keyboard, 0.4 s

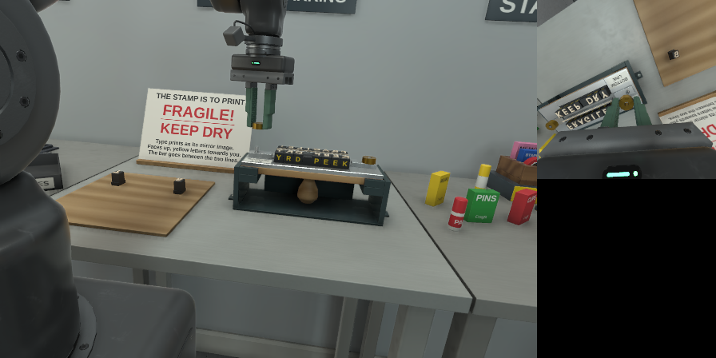R -12 93 648, 0 100 -1, -88 1 47, 24. Base. Camera 251, 2 31 95, 100 -6 0

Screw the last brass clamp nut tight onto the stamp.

> a1 f4 w1 x6
